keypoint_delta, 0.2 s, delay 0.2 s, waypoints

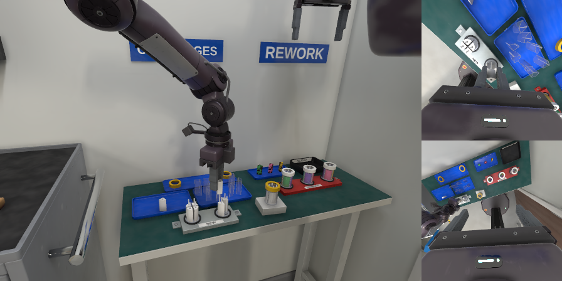R 286 -57 683, 0 100 0, 100 0 8, 110. L 22 335 568, 0 100 1, 46 -1 89, 21. Base. Camera 439, 1 34 94, 100 -2 0

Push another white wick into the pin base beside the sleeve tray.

R500500500500500501500500501 L500505500498500497503500505 B500500500
